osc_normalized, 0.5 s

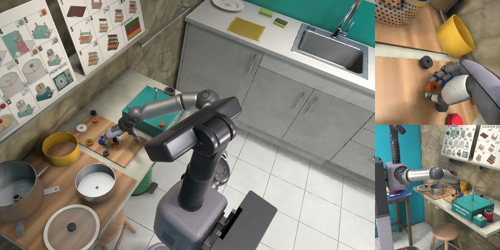R 515 -143 22, 0 0 -100, 66 75 0, 15, tips 12 25 105, 20 52 106, 5 55 105, -8 34 52. Base. Camera -66 347 1020, 31 -60 -74, -79 -60 16

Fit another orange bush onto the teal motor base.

[0.133, -0.314, 0.356, 0.003, 0.002, -0.270, 0.99, 0.000, 0.000, 0.000, -0.001, -0.007, 0.000, 0.000, 0.000, 0.000, 0.000, 0.007, -0.013, 0.000, 0.000, 0.000]
